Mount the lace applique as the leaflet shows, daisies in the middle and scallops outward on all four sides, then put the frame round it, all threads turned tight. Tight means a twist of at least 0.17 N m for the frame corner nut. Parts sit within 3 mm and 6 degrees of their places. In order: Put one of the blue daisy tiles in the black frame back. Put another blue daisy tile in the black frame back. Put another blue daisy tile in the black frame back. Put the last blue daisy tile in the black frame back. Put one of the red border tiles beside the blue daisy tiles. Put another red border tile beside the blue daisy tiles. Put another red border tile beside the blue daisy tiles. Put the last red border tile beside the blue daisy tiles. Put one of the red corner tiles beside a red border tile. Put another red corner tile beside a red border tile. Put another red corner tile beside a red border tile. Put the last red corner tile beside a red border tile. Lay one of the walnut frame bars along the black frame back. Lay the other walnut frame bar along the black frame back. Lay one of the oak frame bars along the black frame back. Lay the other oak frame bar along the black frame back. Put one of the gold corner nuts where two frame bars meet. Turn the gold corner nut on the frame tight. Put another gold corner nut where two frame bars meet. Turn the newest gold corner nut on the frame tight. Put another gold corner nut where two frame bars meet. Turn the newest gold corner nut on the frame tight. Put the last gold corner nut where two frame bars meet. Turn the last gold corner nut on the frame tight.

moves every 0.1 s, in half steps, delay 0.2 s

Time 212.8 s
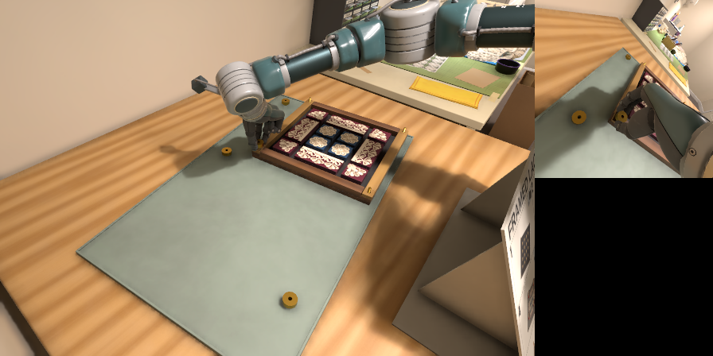C541 R496616414502600504549496587016t516531625i524561625m507563625r490543556l478541551e563547404

hold
R506500497502496498500t500509498i499497499m500496499
R506496497502486498500t500502500i500499500m500499500
R504490497500464500500t500499500i500501500m500501500
R502482500500424500500t499499500i500501500m500502500e544472557
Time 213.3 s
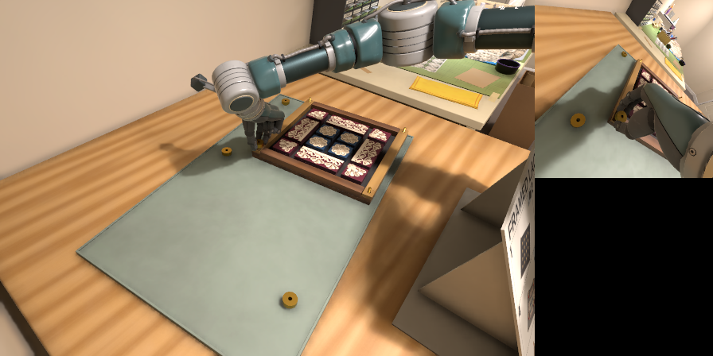C541 R497616414502600505546495588018t517530625i524562625m507563626r490543556l478541551e563547404

R500478500500392500500t498499500i500502500m500503500e567460576
R502484498500378500500t499499500i500502500m500503500e581462578
R502494498500376500500t499494499i500507500m500506500r500498502l500499501e590474571
R501498496500376500500t499495499r500497504l500499503
R501498496500380500500t499497499i499504500r500498506l501498506e587476551
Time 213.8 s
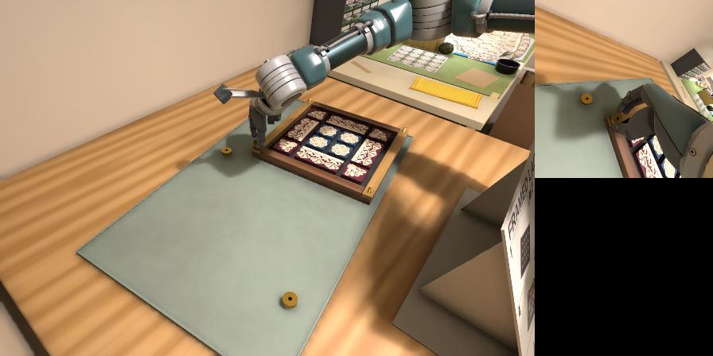C541 R497613415499600505470495595023t516527625i525565626m507566625r490543556l478541551e576540419

R501496496500392500500
R501494496498404502500e548470524
R501496496498418502500m499500500r500500502l500500502
R500494498500438502500r500500502e511470507
R500496498500450502500r500500502l500500502
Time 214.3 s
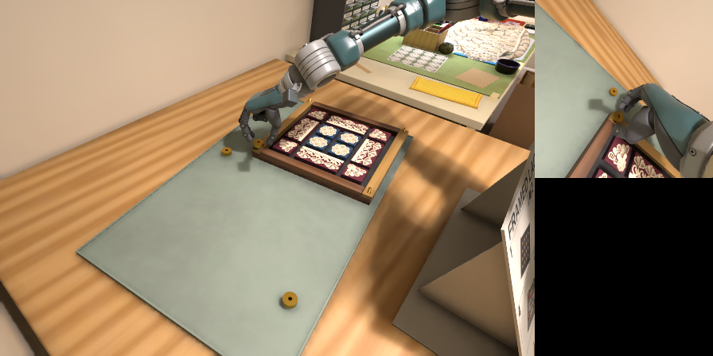C541 R498613414497600501404497529032t515523624i524570626m507571626r490540562l479539557e595534430

R500494498500454502500r500500502
R502496498500456502500r500500502
R500496498500456502500
R500498498500454500500e508548499
R502498498500450500500e510566497
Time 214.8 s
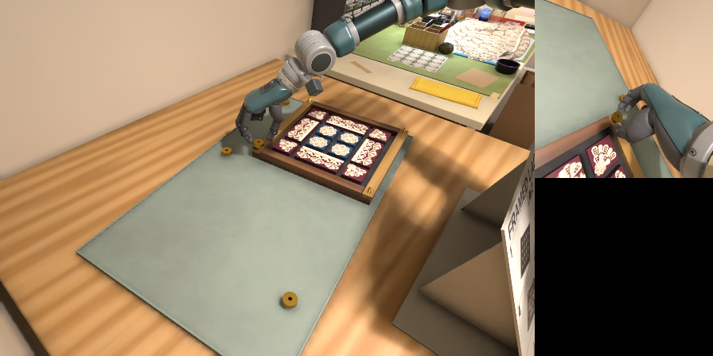C541 R497612415496600500402496480032t515523624i524570626m506571626r490540566l478539559e596529431

R506500497500446500500e497570490
R503500496500446500500
R501500496500436500500e464552474
R500498498500416500500
R501500496500414500500
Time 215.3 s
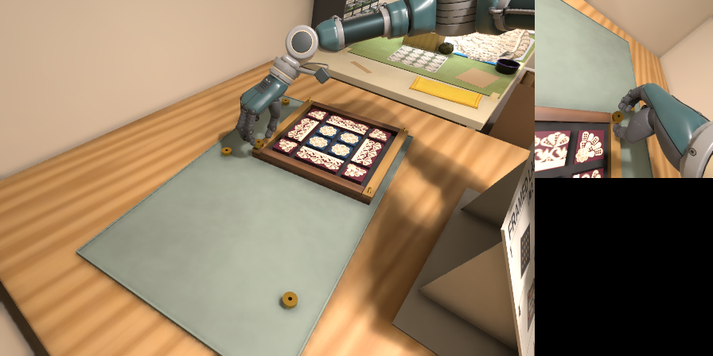C541 R497612415497600498424496435032t515523624i524570626m506571626r490540566l478539559e594544428

R499496494500446502500
hold
hold
hold
hold
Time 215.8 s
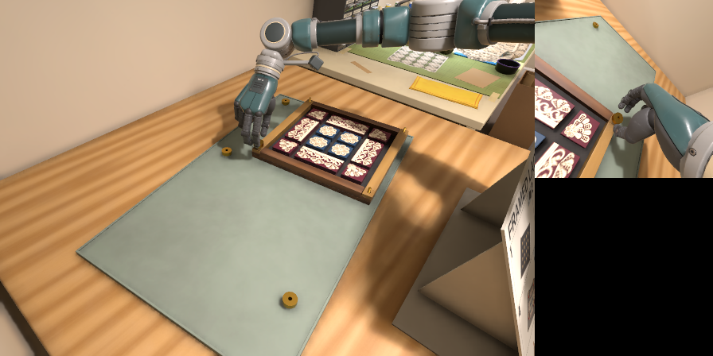C541 R497612415498600496456495410032t515523624i524570626m506571626r490540566l478539559e583548422

hold
R500500498
hold
hold
hold
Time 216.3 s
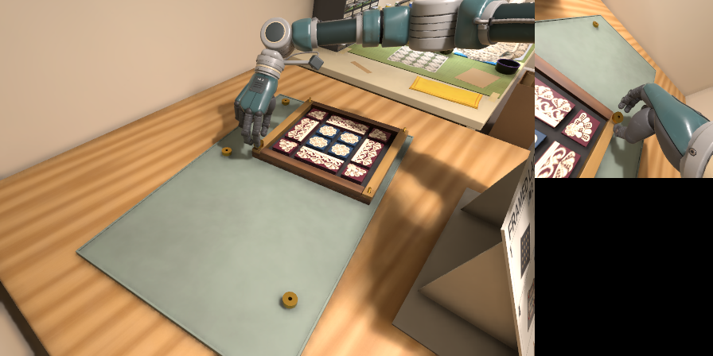C541 R497613415498600496456496411032t515523624i524570626m506571626r490540566l478539559e583548421

hold
R502498498e488484500
Re486470502
Re488470502
Re488476500
R500496498e485476496
Re483476494
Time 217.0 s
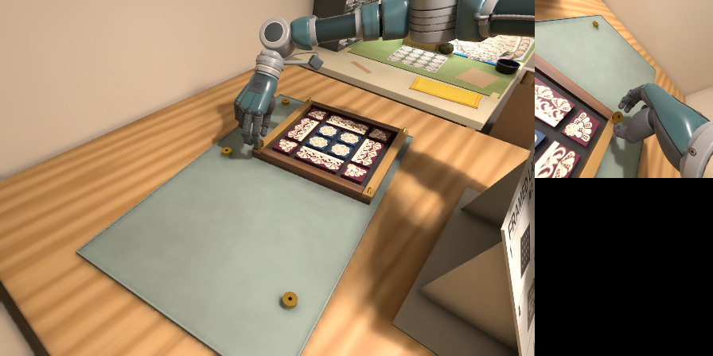C541 R497613415498600496456496410032t515523624i524570626m506571626r490540566l478539559e581541422

Re485478494
hold
hold
hold
hold
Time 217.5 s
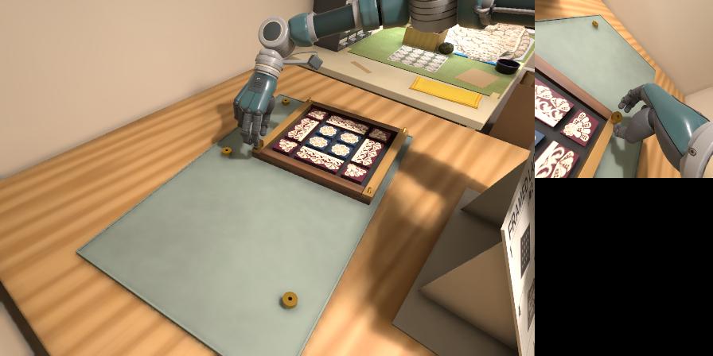C541 R497613415498600496456496410032t515523624i524570626m506571626r490540566l478539559e579536422

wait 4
R504498497
hold
R504496497
hold
hold
R503512494t500502500i500497500m500497500
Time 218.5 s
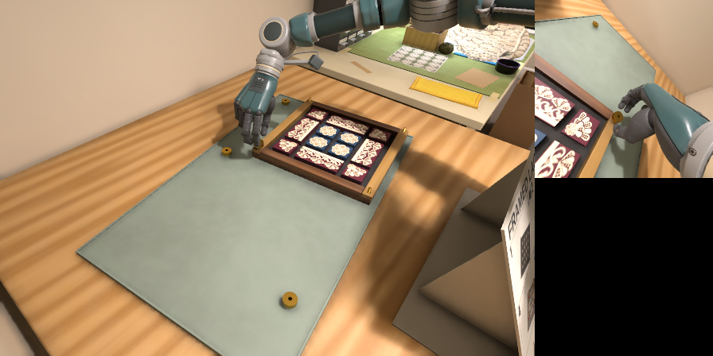C541 R497612415498600496456496411032t515523624i524570626m506571626r490540566l478539559e580536422

R505524493t500504500i500495500m500494500
R505520495i500494500
Rt499504501i500494500m500494500
Rt499503501i500494500m500499500
Rt500505500i500499500e500510498
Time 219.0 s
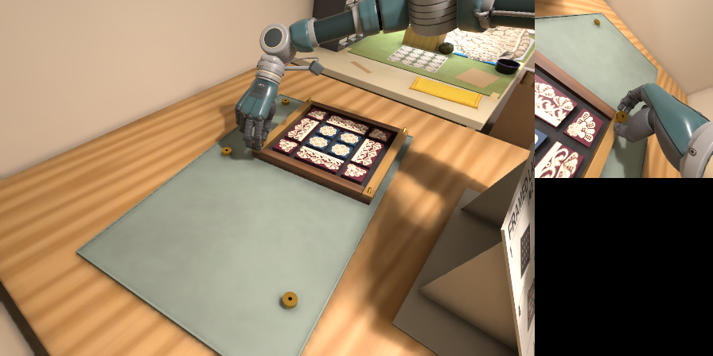C541 R498616415498600496456496410023t515527624i524564626m506566626r490540566l478539559e580538422

R502498498500506500500t500507499
R502498498500514500500t500507499
R502498498500528500500t500504499i499494499m500496499
R502498498500546500500t501508498i499491498m500493498r500500497l501500498
R502498498500564500500t502512496i499490497m500491496
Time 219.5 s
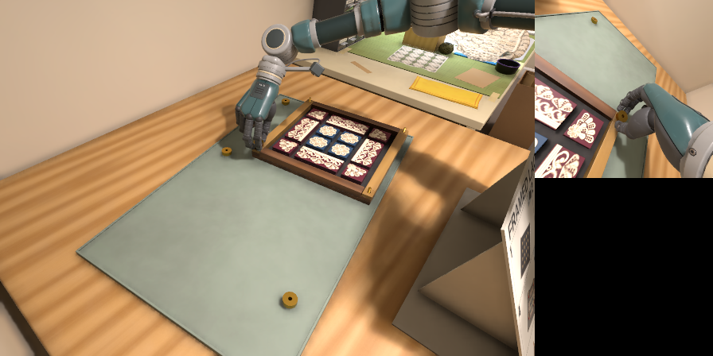C541 R498616415498600496449496414018t515531625i524564626m506566626r490540566l478539559e583538424

R502498500500576500500t502514495r500500497l501501497e546456526
R502498500500572502500r500500497
R502496500500548502500r500500497l500500498
R502496500500526502500t502513496r500500497l500500498
R502496500502516500500m499491497r500500497l500500498
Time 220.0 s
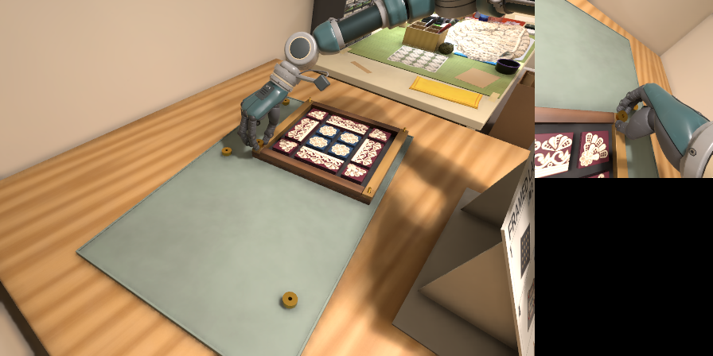C541 R498616414496600498410495456016t515532624i525561626m506565625r490540562l479540556e592528429

R502496500502514500500
R500498500502514500500i498491497r500501497l500501498
R500496500502514500500
R502496500502512500500
R502498500500512500500m500492497r499501499l500501499
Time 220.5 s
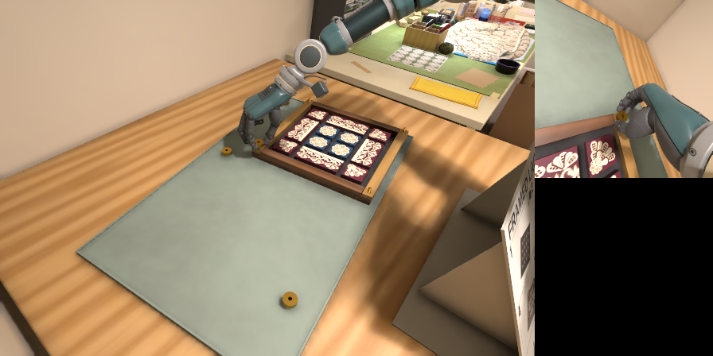C541 R498616414496600499405495470016t515532624i525561626m506564625r490541558l479540552e590522428

R500496500500514500500
R500496500502514500500
R500496500502514500500r500502499
R502496500502514500500e484478488
R502496502502514500500e496494497
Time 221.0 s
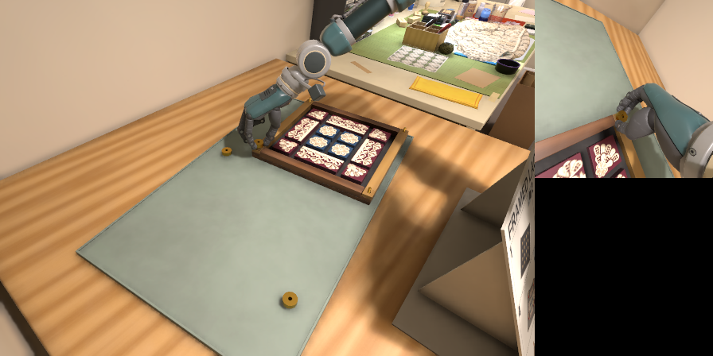C541 R498616414496600499402495481016t515532624i525561626m506564625r490542556l478542551e586516426

R502496500502514500500e500506502
R504498499500514498500
R504498497500516500500
R504500497502528500500e529542520
R504498499502542500500
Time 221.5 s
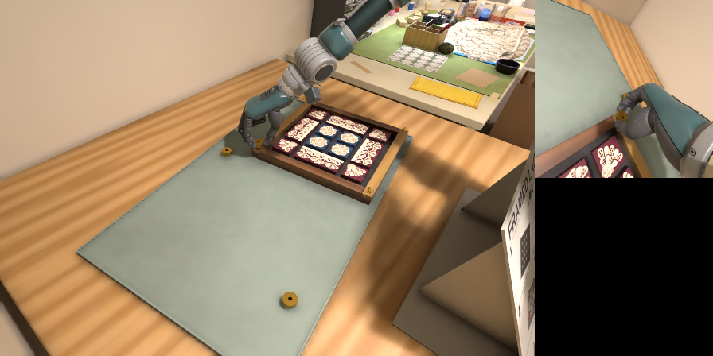C541 R498616414496600499400496494016t515532624i525561626m506564626r490543556l478542551e586515426

R502498500502552500500
R502498502502554500500
R502498500502566500500
R502500500502588498500
R502500500502606498500
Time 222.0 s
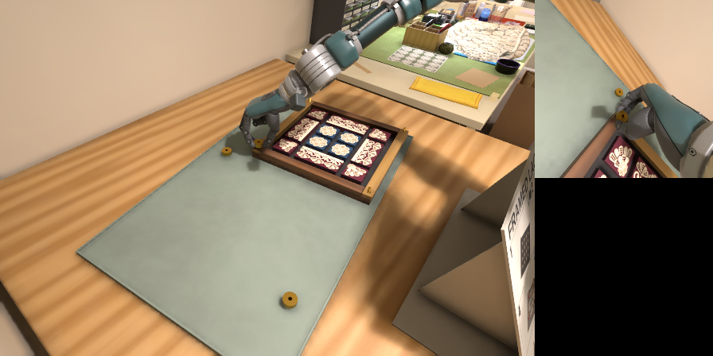C541 R497616414496600501406496535016t515532624i525561626m506564626r490543556l478542551e590526428

R502498500502614500500e425526453
R502498498502614500500
R502498498502614498500e416530432
R502498498500614498500
R502498498500614498500e425530419
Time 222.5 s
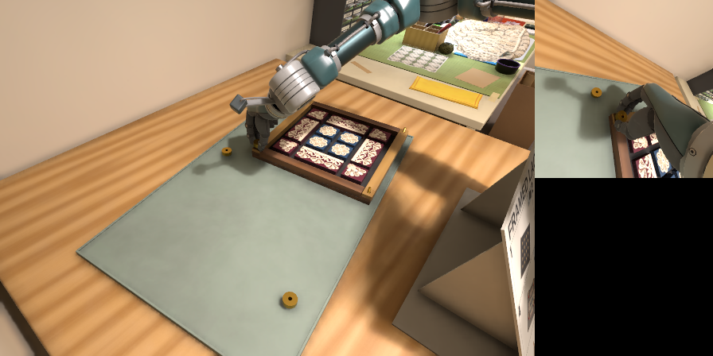C541 R497616414498600504477496597016t516532624i525561626m506564625r490543556l478542551e571534416

R503498496500592500500
R503498496502548500500
hold
hold
R503494496500488498500t501511497i498493498m500494498
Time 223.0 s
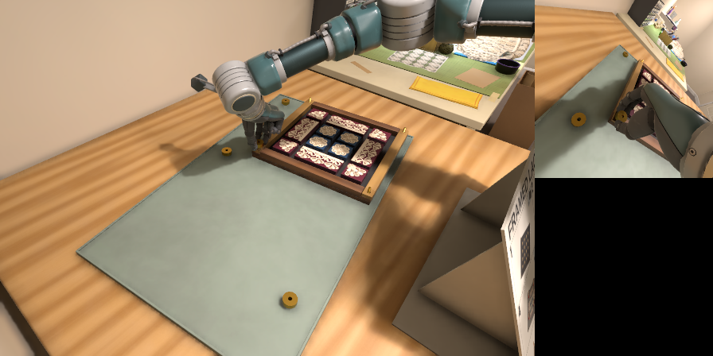C541 R496616414502600504550496587016t516531624i525561625m506563625r490543556l478542551e560539403

R503490496500472498500t500504499i499497499m500498499
R504482497500434500500t499500500i500501500m500501500e537464548
R502474500500398502500t499499500m500502500e562450572
R504478501500382502500t499499500i500501500m500502500e575456577
R504494499500378500500t499497500i500504500m500503500r500499501l500500501e584466572
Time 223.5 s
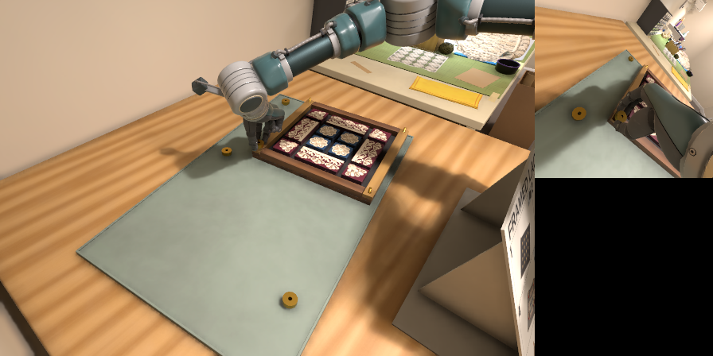C541 R497614414501600504519496598019t517530625i524563626m506564625r490543556l478542551e567533412

R502500498500376500500t499494500i500508500m500506500r500498504l501498503
R504498497500378500500m500504500r500499503l501498505e586478555
R504496497500388502500i499504500r500498506l500499503
R504496497500396502500t500498500r500500504
R502498498500414502500r500500504l500500502
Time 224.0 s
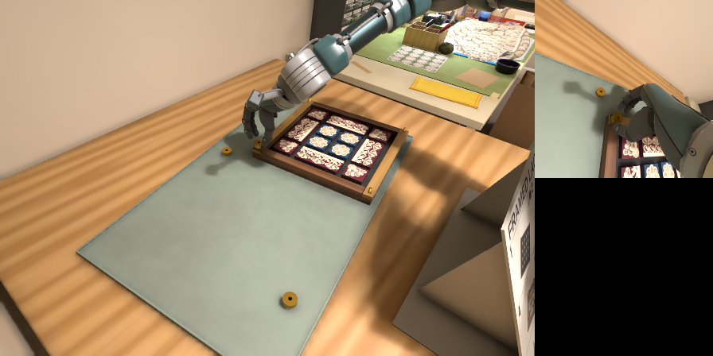C541 R497613414498600503422497562030t515524625i524570626m506570625r490542559l479540555e588526428

R500496500500440502500r500500502
R500498498500458502500r500500502e493464495
R502498498500466502500l500500502
R502496498500468502500r500499501e493478495
R502498500500468500500r500499501e504504501
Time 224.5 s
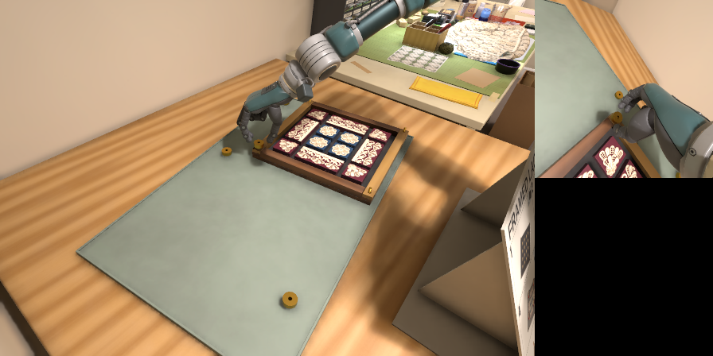C541 R498613414496600501400496508032t515523625i523570626m506570625r490541564l478540557e592521429

R502498500500468500500l501500501
R501500496500464500500
R503500496500456500500l501499501
R504498497500448500500e523590505
R504498497500446500500e512586496
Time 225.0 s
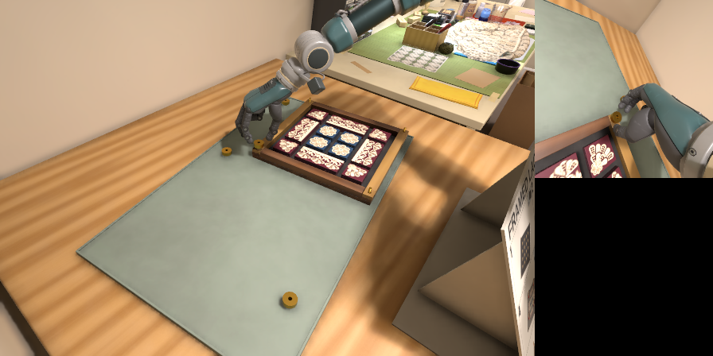C541 R497613414496600499403496474032t515523625i523571626m506570625r490540566l479540559e594527430

R504500497500446500500e492570487
R499496496500432502500
R499498496500412502500
R499498496500418502500
R501498494500454500500
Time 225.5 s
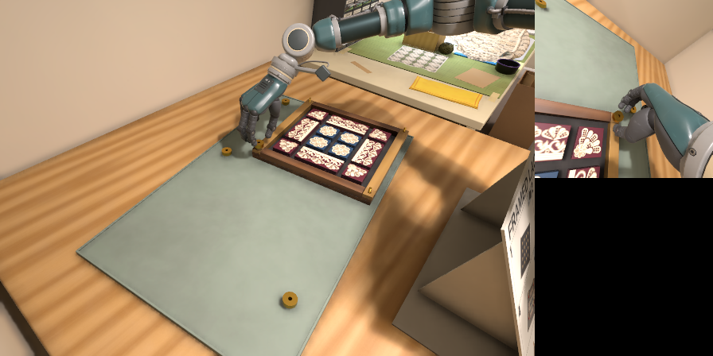C541 R498612415497600497432496427032t515523625i523571626m506570625r490540566l479539560e589544426

hold
hold
hold
hold
R500498498
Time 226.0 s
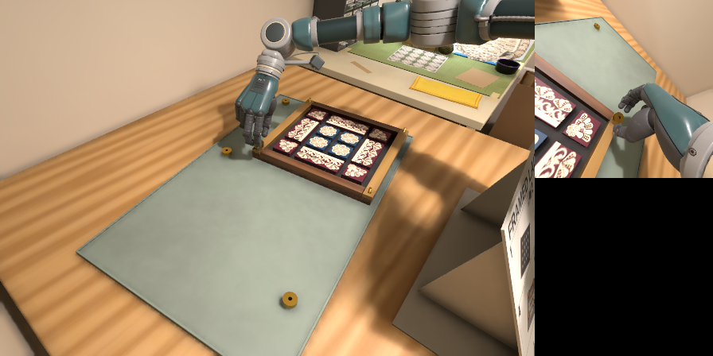C541 R498612414498600496456495410032t515523625i523571626m506570625r490540566l479539560e583545422

R500498498
R500498498
hold
hold
R501512496t500503500i500497500m500497500
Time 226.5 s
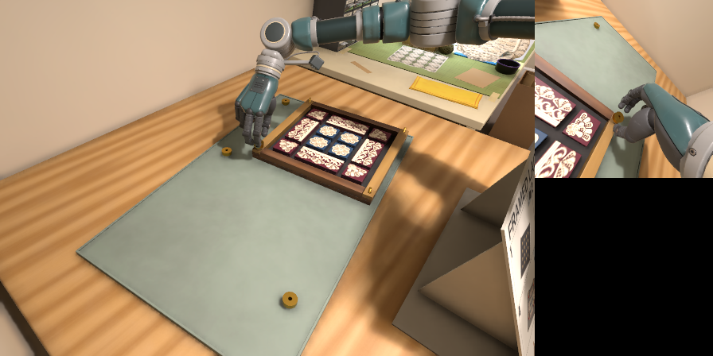C541 R497613415498600496456496410032t515523625i523571626m506570625r490540566l479539560e582545422

R501524496t500506500i500494500m500495500
R501520496i500494500m500495500
Rt500505500i500494500m500495500
Rt500504500i500494500m500495500
Rt500502500i500499500m500499500
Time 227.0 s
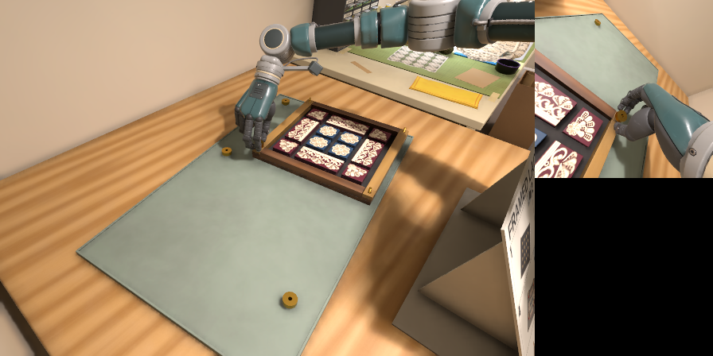C541 R497616414498600496456496410021t515529625i524565626m506565626r490540566l479539560e581547421

R502498500500506500500t500505498i500497498m500497498l500500499
R502498500500514500500t501510497i499494498m500495498r500500497l500500498
R502498498500530500500t501514496i499492498m500492497l501500497
R502498498500546500500r500500497
R504498499502560500500i498492498r500500497l501501497
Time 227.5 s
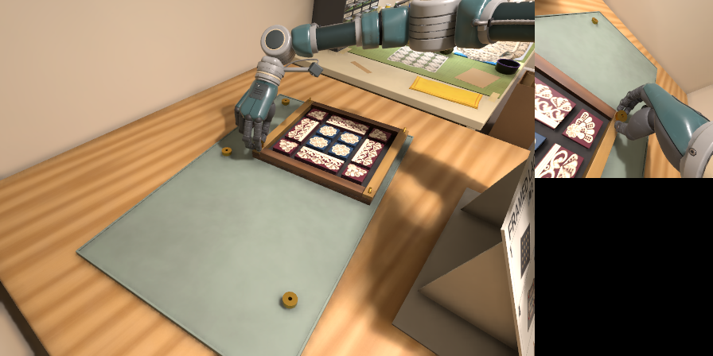C541 R497616414498600496450496414017t515531624i524563626m506564626r490540564l479539558e585547423

R502498500502570500500m499492497r500500497
R502498500502574502500r500500497l500500498e542464527
R502498500500564502500i499491497r500500497l500500498e523452519
R500498500500552502500
R500498500500546500500r500501498l500501498
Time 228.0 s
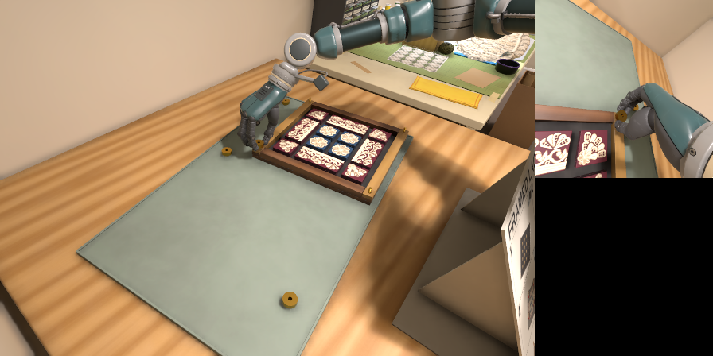C541 R497616414496600499410496456016t515531624i524563626m506563626r490540560l479539554e597539430

R500498500500544500500e492462501
R502498498500544500500
R502498498502546500500t501513496m500494498r499501499l500501499
R502500498502552500500
R500500498500556500500
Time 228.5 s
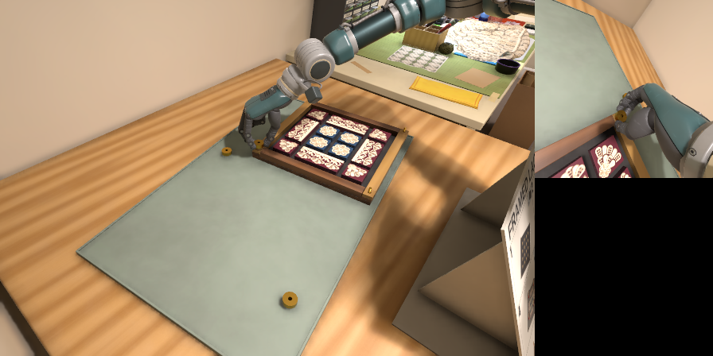C541 R498616414496600500400496496016t515531624i525562626m506562625r490541557l479541552e596532431

R500498500500556500500t502513496r500502499l500501499
R500500498500570500500e472522486
R500500498500594500500
R498500498502608500500e428524461
R498500498502614500500
